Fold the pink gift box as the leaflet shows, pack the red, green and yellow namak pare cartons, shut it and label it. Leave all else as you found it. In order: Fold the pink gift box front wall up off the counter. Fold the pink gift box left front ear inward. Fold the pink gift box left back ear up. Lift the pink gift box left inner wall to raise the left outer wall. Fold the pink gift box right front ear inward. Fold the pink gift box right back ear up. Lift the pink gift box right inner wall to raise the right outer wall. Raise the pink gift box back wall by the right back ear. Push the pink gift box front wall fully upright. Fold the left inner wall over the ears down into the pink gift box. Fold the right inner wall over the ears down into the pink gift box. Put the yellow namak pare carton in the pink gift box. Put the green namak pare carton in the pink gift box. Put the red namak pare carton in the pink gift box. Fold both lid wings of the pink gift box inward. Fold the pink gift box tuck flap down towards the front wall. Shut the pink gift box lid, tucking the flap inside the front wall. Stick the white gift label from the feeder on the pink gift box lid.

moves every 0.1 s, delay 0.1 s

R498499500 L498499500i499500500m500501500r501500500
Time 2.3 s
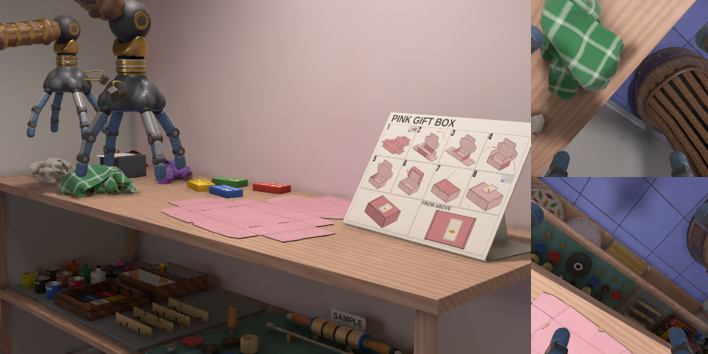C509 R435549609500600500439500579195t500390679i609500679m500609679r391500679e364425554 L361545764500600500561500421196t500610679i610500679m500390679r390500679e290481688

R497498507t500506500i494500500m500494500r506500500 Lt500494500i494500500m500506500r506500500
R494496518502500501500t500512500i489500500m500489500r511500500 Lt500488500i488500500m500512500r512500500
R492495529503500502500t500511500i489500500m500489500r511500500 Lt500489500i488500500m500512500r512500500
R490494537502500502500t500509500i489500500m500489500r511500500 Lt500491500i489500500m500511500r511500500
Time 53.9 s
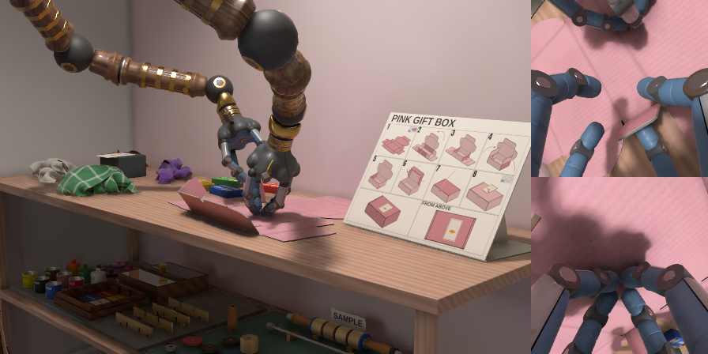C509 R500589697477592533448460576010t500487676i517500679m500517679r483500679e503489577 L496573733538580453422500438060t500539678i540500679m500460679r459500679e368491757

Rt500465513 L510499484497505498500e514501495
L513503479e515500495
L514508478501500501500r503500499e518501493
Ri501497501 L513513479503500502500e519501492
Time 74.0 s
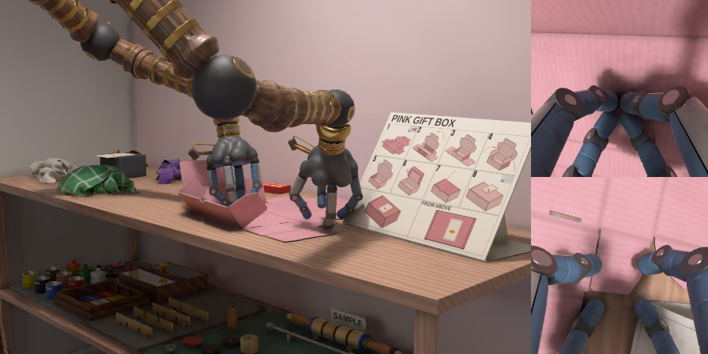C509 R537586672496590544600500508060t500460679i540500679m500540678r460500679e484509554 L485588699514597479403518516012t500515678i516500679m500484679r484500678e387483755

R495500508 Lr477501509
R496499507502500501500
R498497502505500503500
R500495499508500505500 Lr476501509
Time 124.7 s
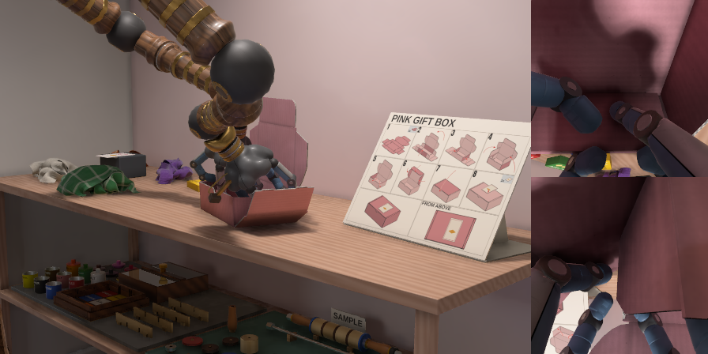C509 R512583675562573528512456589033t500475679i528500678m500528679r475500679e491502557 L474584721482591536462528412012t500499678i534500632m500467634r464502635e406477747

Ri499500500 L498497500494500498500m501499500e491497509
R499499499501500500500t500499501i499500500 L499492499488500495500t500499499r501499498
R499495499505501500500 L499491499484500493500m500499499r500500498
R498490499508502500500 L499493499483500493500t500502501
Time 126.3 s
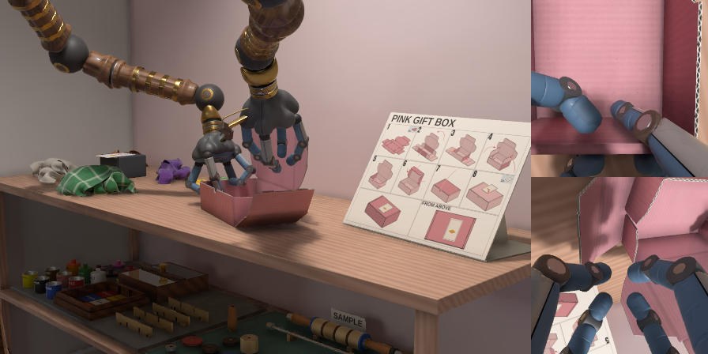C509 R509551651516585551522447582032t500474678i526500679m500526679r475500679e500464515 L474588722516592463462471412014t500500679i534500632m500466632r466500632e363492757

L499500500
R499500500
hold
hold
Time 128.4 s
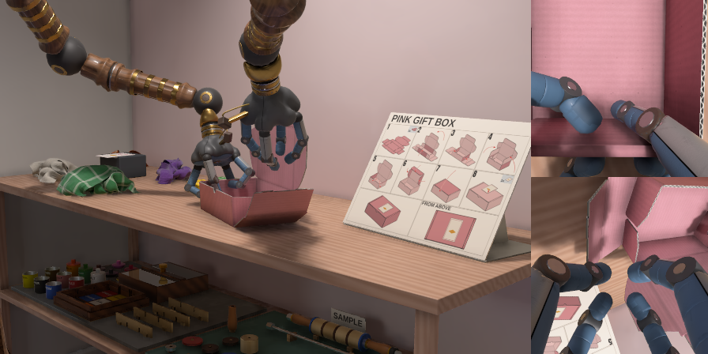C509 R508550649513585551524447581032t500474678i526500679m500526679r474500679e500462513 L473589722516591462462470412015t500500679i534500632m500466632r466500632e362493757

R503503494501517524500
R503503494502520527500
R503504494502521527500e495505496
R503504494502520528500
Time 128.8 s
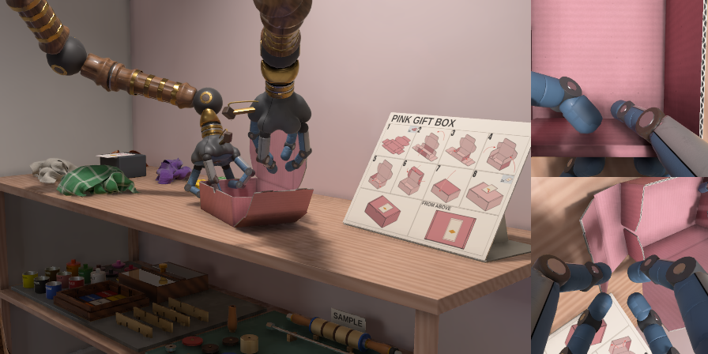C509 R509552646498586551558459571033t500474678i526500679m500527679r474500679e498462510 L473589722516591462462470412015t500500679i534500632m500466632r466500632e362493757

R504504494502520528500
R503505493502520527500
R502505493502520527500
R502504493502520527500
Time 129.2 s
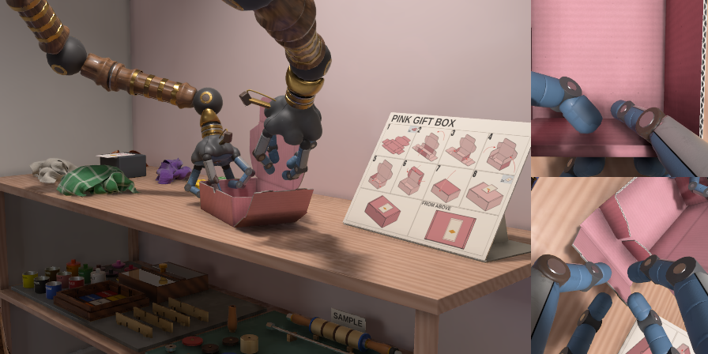C509 R511554643480579557588489546033t500474678i526500679m500527679r474500679e494468508 L473589722516591462462470412015t500500679i534500632m500466632r466500632e362493757

R502505494502520528500
R502505494502520528500 Lt500500501
R502505493502520527500e483521497
R501506493501521527500
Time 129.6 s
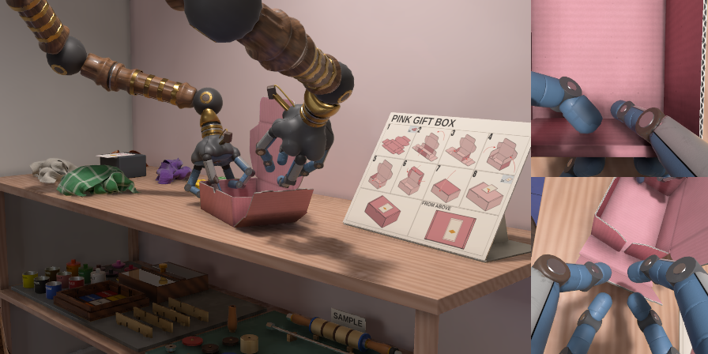C509 R511556640468566568594529517033t500474678i526500679m500527679r474500679e485480506 L473589722516591462462470412014t500500679i534500632m500466632r466500632e362493757

R501506493501519525500 L499507500t500501500
R501504494501511515500 Lt500503501
R502504495 Lt500504502
R501504495 Lt500502501
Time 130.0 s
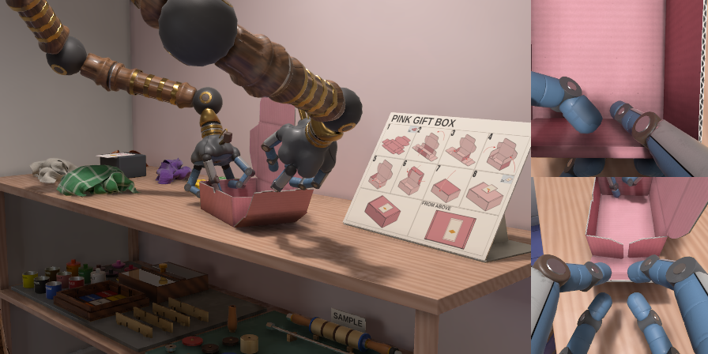C509 R512558637466553578580560494033t500474678i526500679m500527679r474500679e478487503 L473589722516591463462471412014t500499679i534500632m500466632r466500632e362493757

R501504495
R501502496 Lt500502501
R500500499500500500500
hold
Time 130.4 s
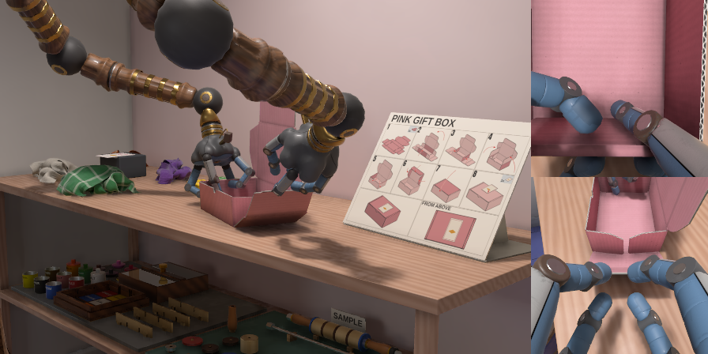C509 R513559635466553578580560494033t500474678i526500679m500527679r474500679e476488503 L473589722516591462462470412015t500500679i534500632m500466632r466500632e363493757

Lt500502500
hold
hold
Lt500501500
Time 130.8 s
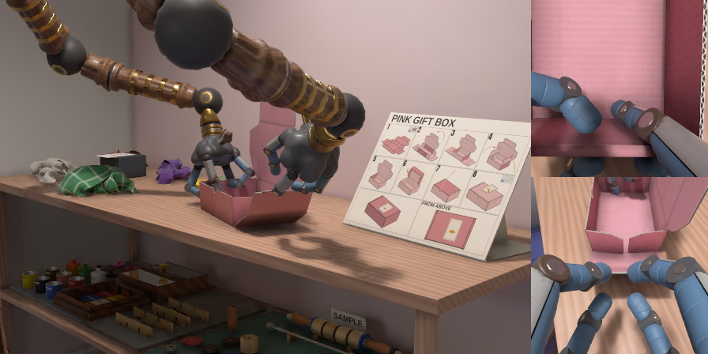C509 R513559635466553578580560494033t500474678i526500679m500527679r474500679e476488503 L473589722516591462462470412015t500501678i534500632m500466632r466500632e363493757

R499499501
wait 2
Ri501500500 Lt500501501
Rt500510499i501501502m500500502r499500503
R499500501t500527496i503503506m500499504r501501504
Rt500544487i506504508m499505509r495502509 Lt500500501
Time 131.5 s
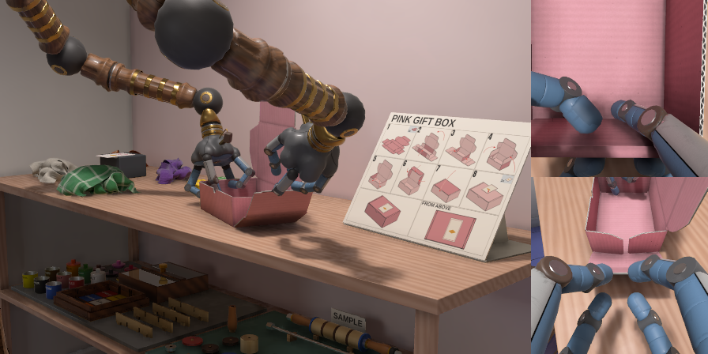C509 R513559636466553578580560494028t500480678i527500680m500527680r473500680e476488503 L473589722516591462462470412015t500501678i534500632m500466632r466500632e363493757

Rt500543483i504504508m499504508r489503509
Rt500526487i501503504r497502505
Ri495501500m500495500r503501501 Lt500502501
Rt500505496i498501500m500501501
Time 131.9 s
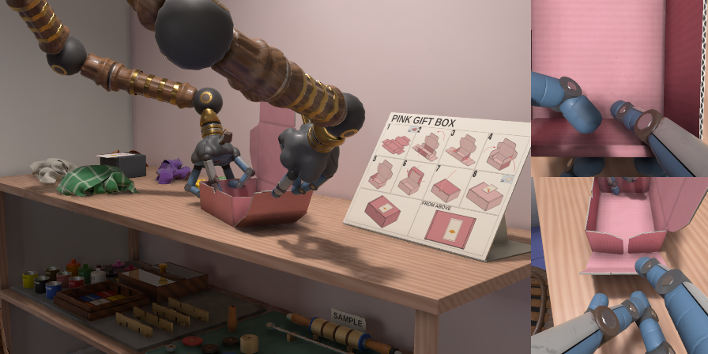C509 R513559636466553578580560494000t500524664i533505689m499533689r465503690e477488503 L473589722516591462462470412014t500500679i534500632m500466632r466500632e363493757

Rt500499500i497499497m500497497r506500496
Rt500495504i496497483m500494483r506499482
Rt500483512i499496460m501494460r501498460
Rt500477514i504496451m501505450r495497451
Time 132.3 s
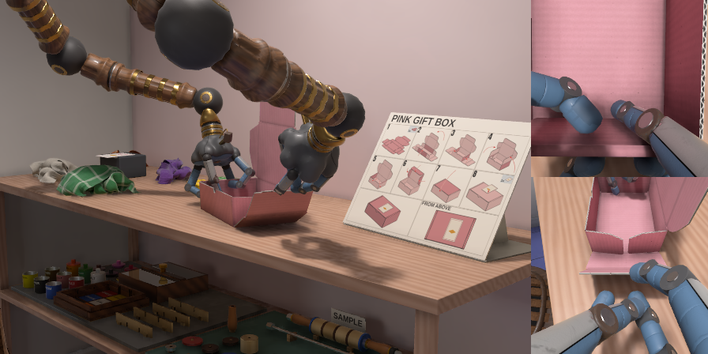C509 R513559636466553578580560494000t500524664i523503678m499529681r478502678e477488503 L473589722516591462462470412015t500500679i534500632m500466632r466500632e363493757

Rt500479513i511498466m501503457r488498466
Rt500484509m500500473r489499482
Ri506500497m500504493
Ri504500496m500502497r497500496
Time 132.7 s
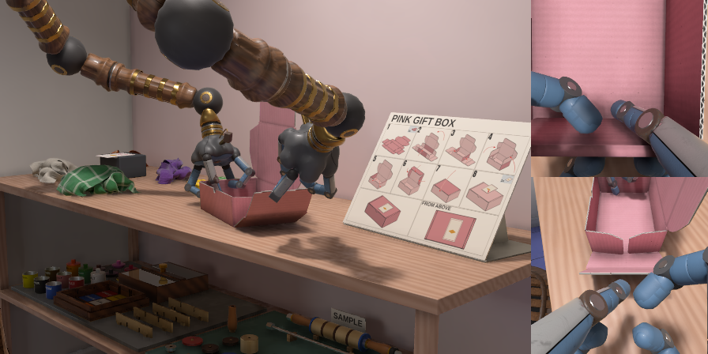C509 R513559636466553578580560494011t500502678i531500636m500533634r468500634e477488503 L473589722516591462462470412015t500500679i534500632m500466632r466500632e363493757

R499501501i502500496 Lt500501501
R498510503r499500499
R496521505
R495526506500501500500e498513511
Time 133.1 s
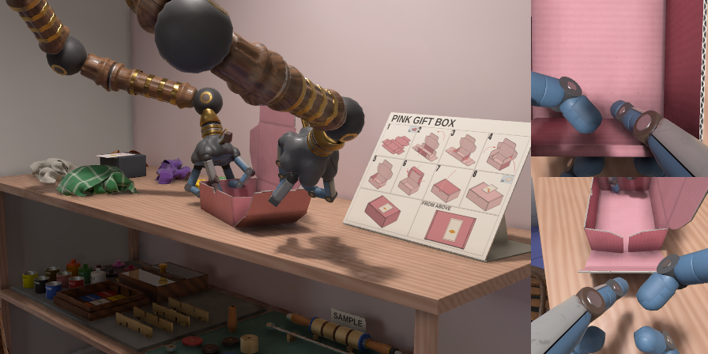C509 R513563636466553578580560494014t500500679i534500632m500534632r466500632e476489504 L473589722516591462462470412014t500500679i534500632m500466632r466500632e363493757

R495526508 Lt500502501
R493523513
R491516519 Lt500503501
R491498521
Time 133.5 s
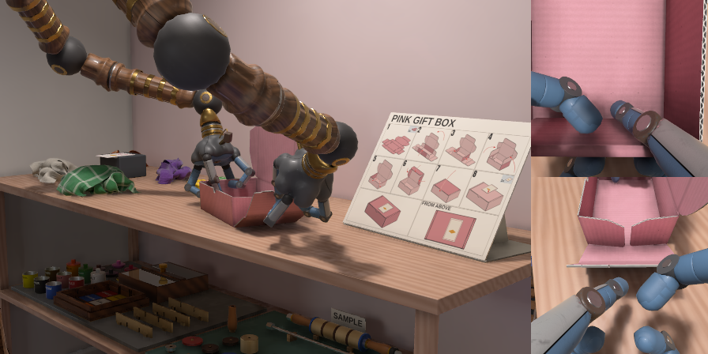C509 R511574641466552578580560494015t500500679i534500632m500534632r466500632e475495510 L473589722516591462462471412014t500500679i534500632m500466632r466500632e362493757

R491484520 Lt500502501
R491485518e511493504
R491493518e510496507
R491494520
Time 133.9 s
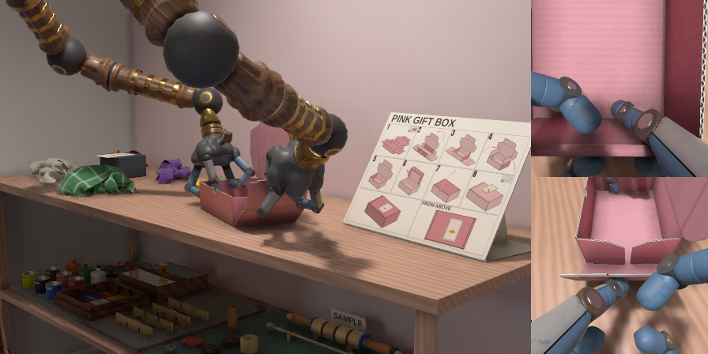C509 R507570650467553578580560494014t500501679i534500632m500534632r466500632e478495512 L473589722516591462462470412015t500500679i534500632m500466632r466500632e363493757

R490491522
R489489525t500499500
R488490528
R487496529
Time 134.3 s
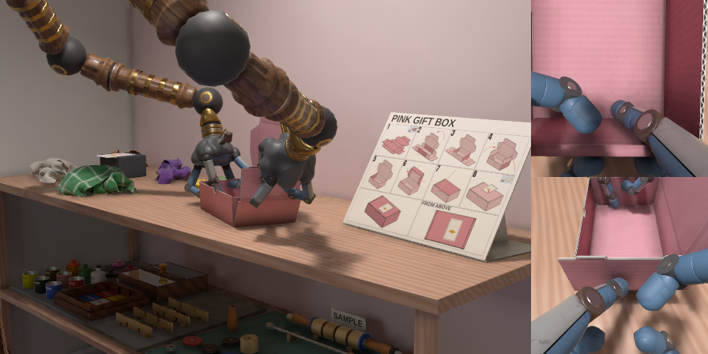C509 R503566660466553578580560494014t500501678i534500632m500534632r466500632e482494516 L473589722516591462462470412015t500500679i534500632m500466632r466500632e363493757

R488503527e509504519
R489512524501500500500t500499501e504509520
R490518520
R491515518497501498500
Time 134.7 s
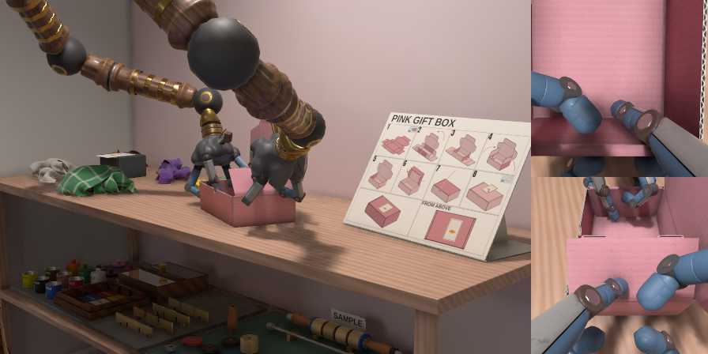C509 R498569671466552578579560494015t500500678i534500632m500534632r466500632e485496524 L473589722516591462462470412015t500500679i534500632m500466632r466500632e363493757

R491510518492501496500
R491506517487500494500
R492503516484500493500e551449536
R495500513485500493500e545450539
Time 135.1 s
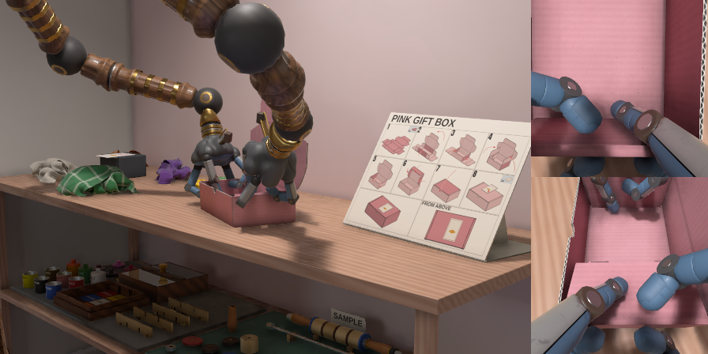C509 R494573678470565570583554486015t500500679i534500632m500534632r466500632e495489533 L473589722516591462462470412015t500500679i534500632m500466632r466500632e363493757

R496500508488500494500e531463534
R497500505493500497500
Rm501499500
Rr502498500 L499506498
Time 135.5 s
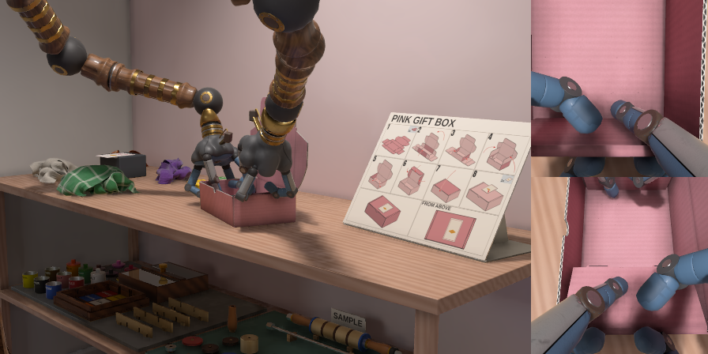C509 R494574681475577559587545479016t500499679i534500632m499535632r464501632e509473546 L473589722516591462462470412015t500500679i534500632m500466632r466500632e362493757

hold
R498500502499500500500m502498500r503498500
R497502502494500498500
R496505503488501495500t500501499r503498499
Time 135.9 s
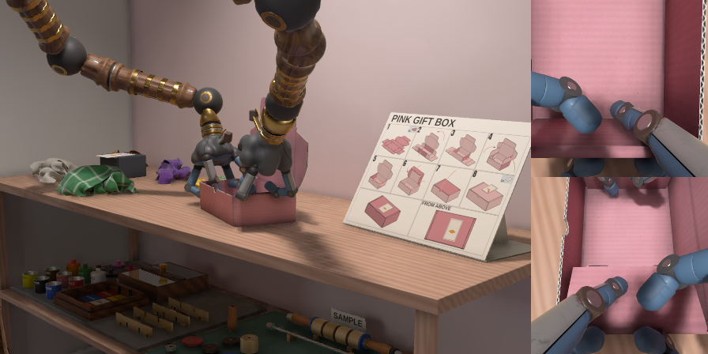C509 R494574680475578558587544478016t500499679i534500632m500535632r465501633e510472546 L473589722516591462462471412014t500500679i534500632m500466632r466500632e362493757

R497506503486501494500m501498499e513482535 Lt500503501
R497507503485500494500r502497499e511484538
R498509501484500494500e508487541
R498509500484500493500e506488542
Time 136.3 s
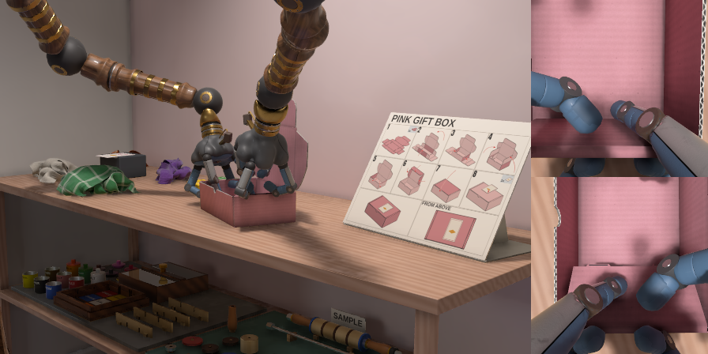C509 R494577680483590539590530470016t500498679i534500632m501534632r466500632e515464559 L473589722516591462462471412015t500500678i534500632m500466632r466500632e362493757

R499509499483501493500t500503499e503491544 Lt500502501
R499509497483501493500e501491545
R500507496483501493500t500504498 Lt500501501
R501506494483501493500m499500501r501500500
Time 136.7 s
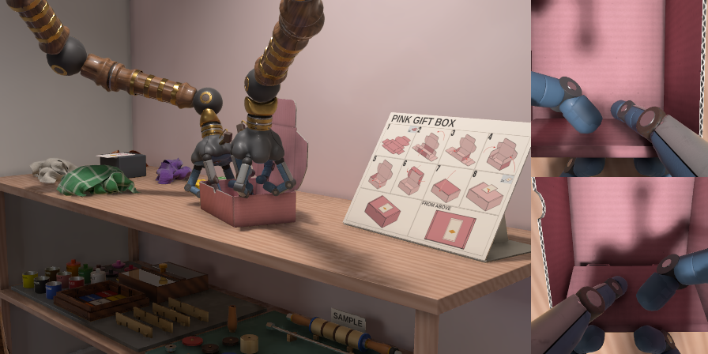C509 R495580679494599516593511464015t500499680i534500632m501533631r467499631e517458578 L473589722516591462462470412015t500500678i534500632m500466632r466500632e362493757

R501504493483500493500m499501501 L498506500
R502502493483500493500r500501500e492493545 L498506501
R502500493482500493500t500504497r499501501e490492545 Lt500501501
R502499494483500492500r498501501e487497544 L497506501
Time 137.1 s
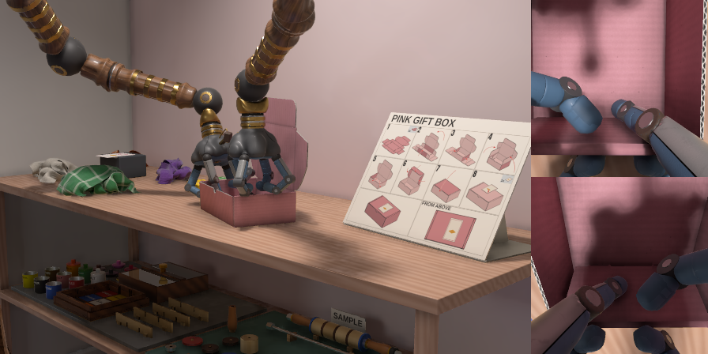C509 R496581676504599490593492464016t500498680i534500632m500534632r468499631e515454596 L473589722516591462462470412016t500501679i534500632m500466632r466500632e362493757

R501500494483500492500t500506496e485500540
R502501491484500493500t500507496e484504537 L497507502
R503501489486500494500t500512494e485505531 L496507503
R504502488488500495500t500514493 L496507503500501501500
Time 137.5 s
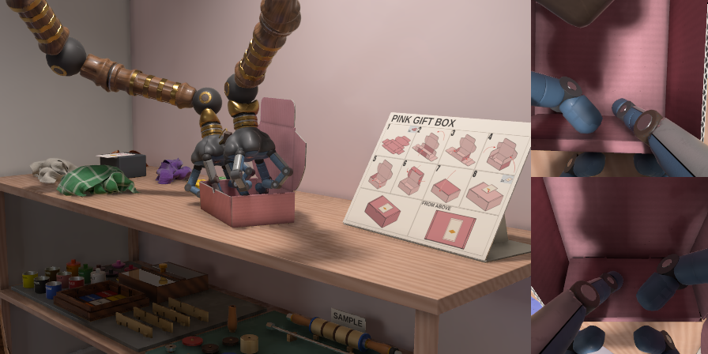C509 R496581676514594469591475467023t500491683i534500632m500534632r466500632e509453614 L473589723517591462462471412017t500503680i534500632m500466632r466500632e362493757

R505503488492500497500t500517492
R505503489t500519490 L496507504
Rt500517491 Lt500497498
Rt500517491
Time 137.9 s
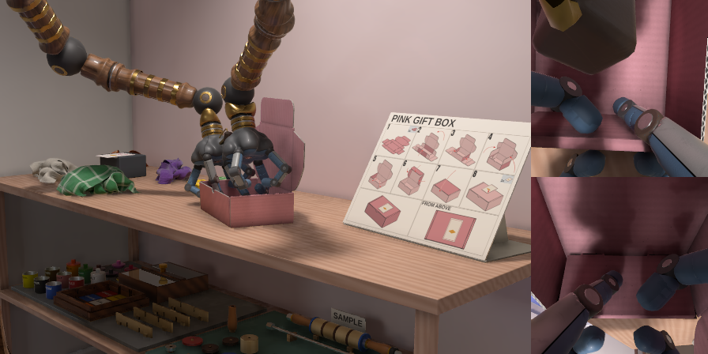C509 R496580675516591462590471468022t500492683i534500632m500534632r466500632e506454620 L473589722516591462462471412018t500504681i534500632m500466632r466500632e362493757

Rt500519490 Lt500495497
R506503488t500520489 Lt500493496
R506503486t500520488 Lt500492496
R507502485
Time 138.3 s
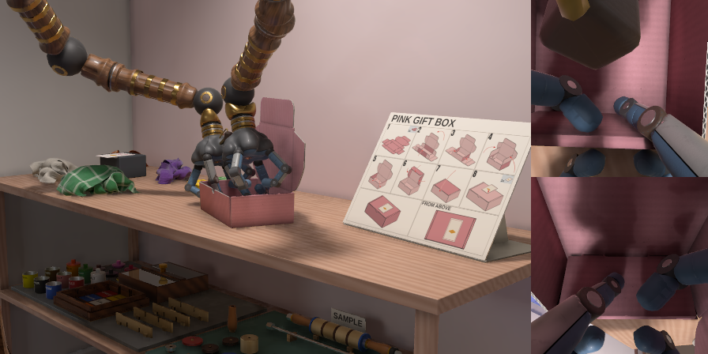C509 R496580675516591462590471468020t500494682i534500632m500534632r466500632e506454620 L473589722516591462462470413020t500505681i535501632m500466632r466500632e363493757

R508502484t500519488 Lt500492496
R508501485t500521486 Lt500490495
Rt500522486 Lt500489494i499499499
Rt500521486
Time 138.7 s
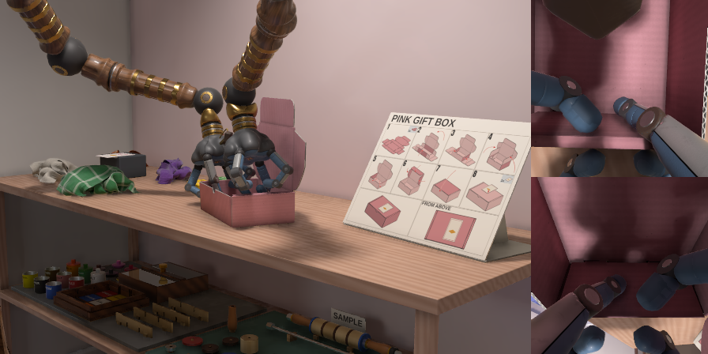C509 R497580672516591462590471469017t500498680i534500632m500534632r466500632e507454618 L473589722516591462462470412019t500504681i535500632m500466632r466500632e363493757

Rt500520486 Lt500488493i499500500
Rt500521486
R505503490 Lt500487493
R505508490 Lt500486492
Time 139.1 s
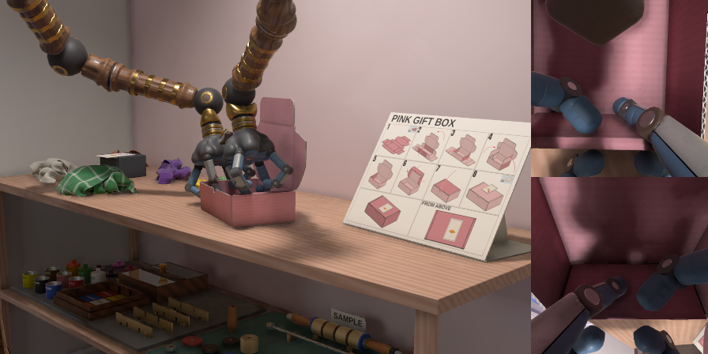C509 R497580672517591462590470469015t500499679i534500632m500534632r466500632e507454618 L473589722516591462462470413018t500504680i534500632m500466632r466500632e363493757

R506512490t500520486
R507514490 Lt500486492
R507516489
R506516488t500515489e496509502 Lt500486491
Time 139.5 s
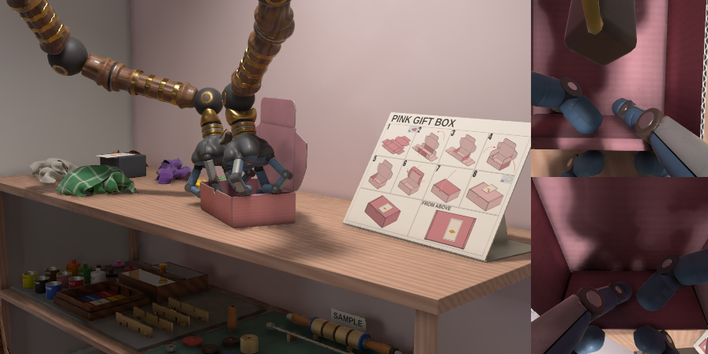C509 R496584673517591462590470469008t500506675i534500632m500534632r465500632e505456619 L473589721516591462462470412017t500502680i534500632m500466632r466500632e363493757

R506516487 Lt500485491
Rt500512491
Rt500510492r501498502
Rt500509493m501498502
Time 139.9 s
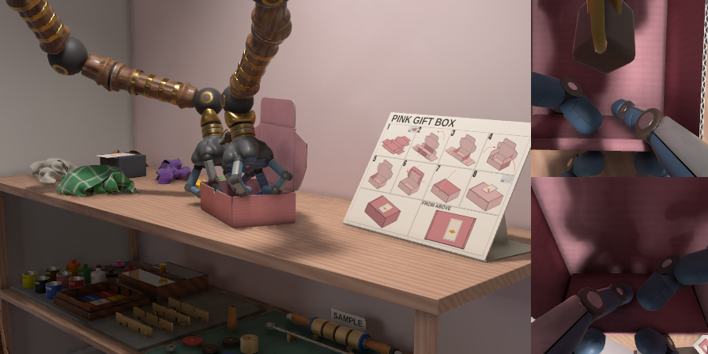C509 R496585673517590461590469470009t500507674i534500632m499536631r465501630e504457621 L473589721515591462463470412016t500501679i534500632m500466632r466500632e364493756

R507514487499500500500t500508494 Lt500485491
Rt500508495m502498503r502498503
Rt500507496
R504511489t500506496r503497503 L498506507
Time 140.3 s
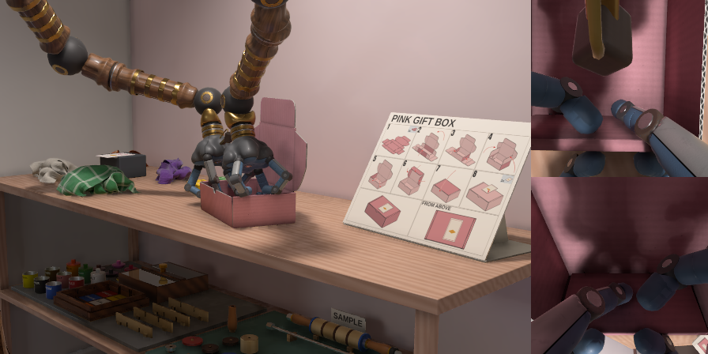C509 R496585673518590460590469470009t500507674i534500632m499535631r464501631e504457622 L473589721515591462463470412015t500501679i534500632m500466632r466500632e364493756

R498503495500501500500t500504498m503498503r503497503 L501506503501502498500
R494497499501501501500t500502499r503497503 L504506501501503498500t500486491
R494492501504501502500t500501499m502498501r503497502
R496488502507501503500t500501499 L501505501
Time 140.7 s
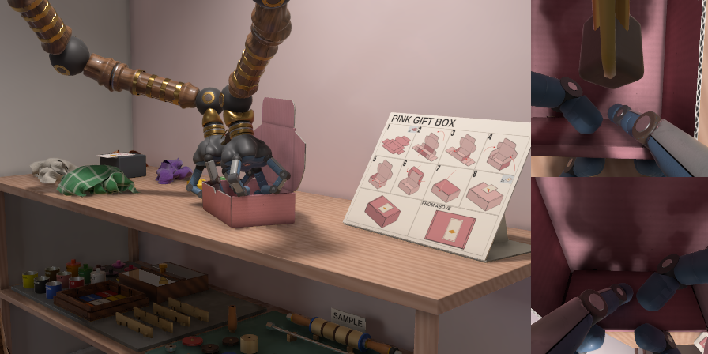C509 R495584674517590461590469469007t500507674i534500632m501534634r467498634e504457622 L474589721515591462460471413008t500494675i534500632m500466632r466500632e365493756

R498486500510500505500t500499501m499500499r499501499e516487475
R500485497513500506500t500497502m499501498r498502498e519487467
R501482496515500507500t500494504e521487456 Lt500496497
R501479495517500508500t500494503m499501499e520488450 L500502499t500497498
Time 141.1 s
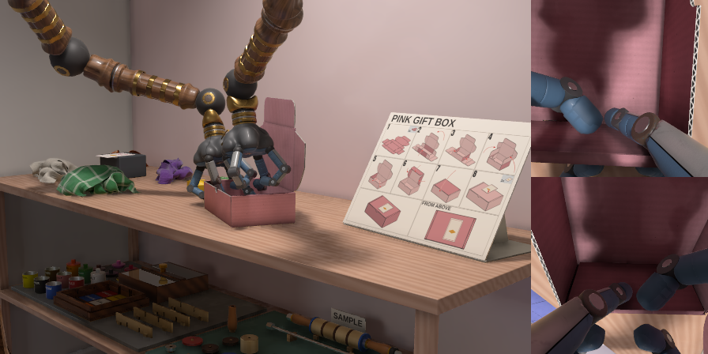C509 R494578674511596476592481465008t500505676i534500632m501533632r467499633e511451611 L474589721515591462460471413005t500490673i534500632m500466632r466500632e364494756

R502478495517500508500 L500498498t500498499
R502478494517500507500t500498501 L501492496t500500499
R502477492517500507500 L501483496t500505503r500501500
R501477491514500506500 L500476497t500506503e502489507
